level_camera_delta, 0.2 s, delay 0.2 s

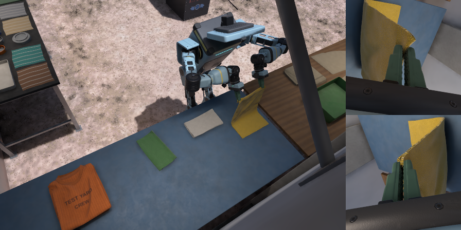R 538 1252 997, 34 77 -54, -41 64 66, 4. L 734 1252 1124, 34 77 -54, 41 -64 -65, 6. Base. Camera 2323, 5 83 56, 100 -6 0

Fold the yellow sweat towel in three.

R474537544509500506498 L473536543509499506502 B500500500
